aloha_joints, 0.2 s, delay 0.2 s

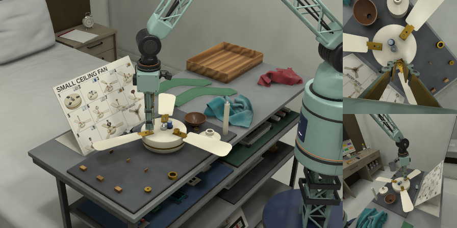R joints -14 42 102 0 35 -166, 787 187 934, 1 0 -100, 0 100 0, 23. Torso joints 148. Base. Camera 627 1719 1885, 4 -86 -51, -100 -5 0
[-0.243, 0.734, 1.788, -0.004, 0.615, -2.892, 0.13, 0.148, 0.000, 0.000, 0.000]

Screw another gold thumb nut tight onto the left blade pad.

[-0.243, 0.743, 1.789, -0.004, 0.605, -2.892, 0.05, 0.148, 0.000, 0.000, 0.000]
